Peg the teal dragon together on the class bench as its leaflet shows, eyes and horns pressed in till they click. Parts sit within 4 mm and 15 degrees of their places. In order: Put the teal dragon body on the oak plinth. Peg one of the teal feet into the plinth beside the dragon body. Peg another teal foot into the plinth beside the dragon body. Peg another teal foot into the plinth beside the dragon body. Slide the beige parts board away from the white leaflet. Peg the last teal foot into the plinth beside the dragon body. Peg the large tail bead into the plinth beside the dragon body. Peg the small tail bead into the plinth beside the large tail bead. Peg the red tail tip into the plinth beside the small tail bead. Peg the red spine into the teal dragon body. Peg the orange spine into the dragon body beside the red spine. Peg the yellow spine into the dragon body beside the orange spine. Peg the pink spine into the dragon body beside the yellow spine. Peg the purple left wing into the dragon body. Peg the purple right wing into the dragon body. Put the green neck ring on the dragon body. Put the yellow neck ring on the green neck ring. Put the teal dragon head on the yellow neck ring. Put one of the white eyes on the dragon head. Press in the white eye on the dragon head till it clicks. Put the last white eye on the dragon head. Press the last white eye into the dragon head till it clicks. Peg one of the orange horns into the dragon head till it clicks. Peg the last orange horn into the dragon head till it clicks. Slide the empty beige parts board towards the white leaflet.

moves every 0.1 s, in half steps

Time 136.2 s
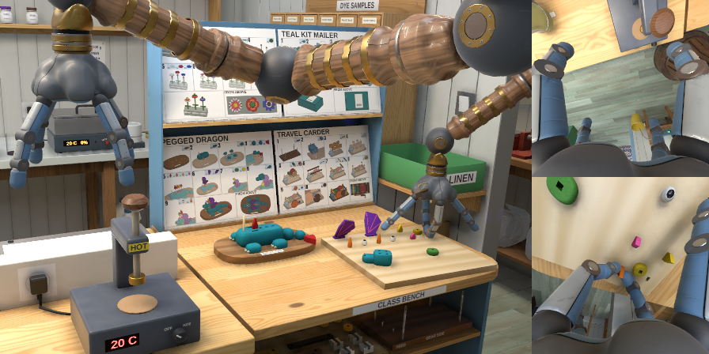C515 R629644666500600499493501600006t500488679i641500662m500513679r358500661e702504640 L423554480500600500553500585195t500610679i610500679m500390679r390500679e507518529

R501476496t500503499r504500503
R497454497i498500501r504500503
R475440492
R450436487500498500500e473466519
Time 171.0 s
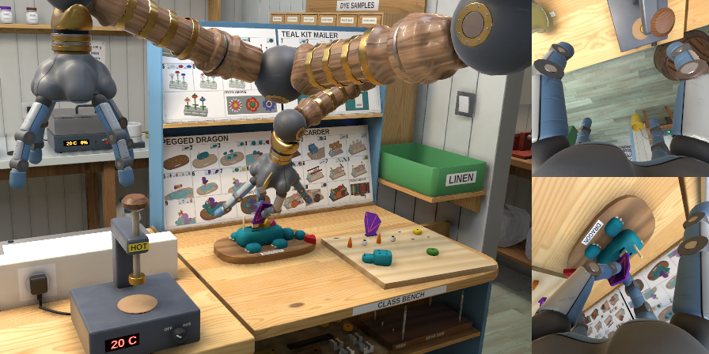C515 R501618627480590539457457579004t500489679i636500666m500512679r359500662e595508648 L423554480500600500553500585195t500610679i610500679m500390679r390500679e508518530

R501508498499496502500
R502508501
R502504501
R501504498
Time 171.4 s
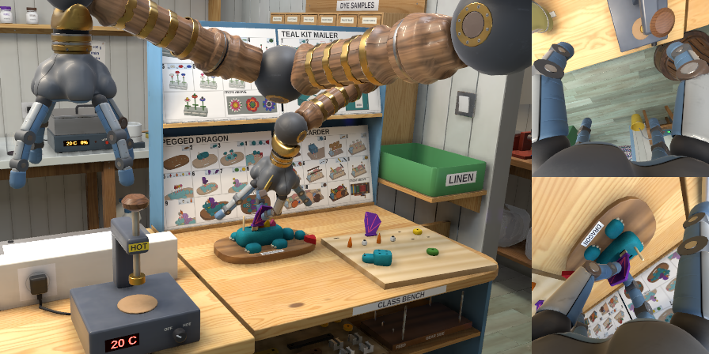C515 R501620628479590538456457579004t500489679i636500666m500512679r359500662e596510648 L423554480500600500553500585195t500610679i610500679m500390679r390500679e508518530

R501504498
hold
hold
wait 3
R501504496
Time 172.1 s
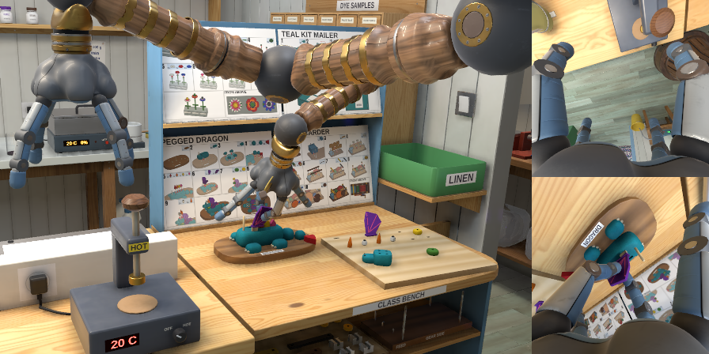C515 R501621628479590538456457579003t500489679i636500666m500512679r359500662e596510648 L423554480500600500553500585195t500610679i610500679m500390679r390500679e508518530

R501510496
R501512498
R501508498
hold
